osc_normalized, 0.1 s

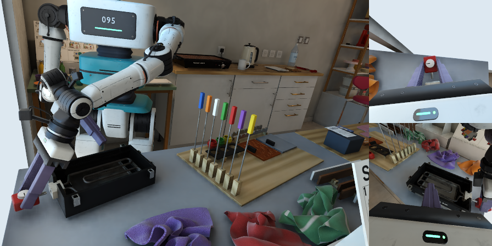R 452 50 871, 44 69 -57, 85 -53 0, 0. L 651 -78 805, 32 -39 -86, -79 -62 0, 39. Base. Camera 1137 244 1241, -92 8 -38, 4 99 11

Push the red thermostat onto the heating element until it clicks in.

[0.000, 0.001, -0.013, 0.000, 0.000, 0.000, 1.00, -0.006, 0.011, 0.003, 0.000, 0.000, 0.000, 0.99, 0.000, 0.000, 0.000]
